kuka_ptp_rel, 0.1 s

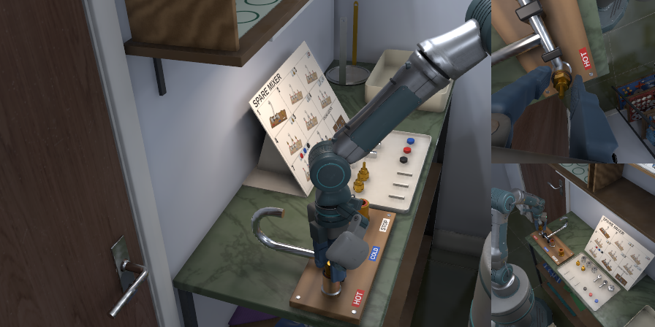R joints -58 23 112 9 47 -30, 259 420 86, -12 2 -99, -98 14 12, 38. Torso joints 142. Base. Camera -363 1015 924, 70 -45 -55, -58 -81 -8

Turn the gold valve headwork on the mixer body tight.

PTP_REL {A1 -0.19, A2 0.49, A3 -0.72, A4 -1.38, A5 1.61, A6 -10.70}
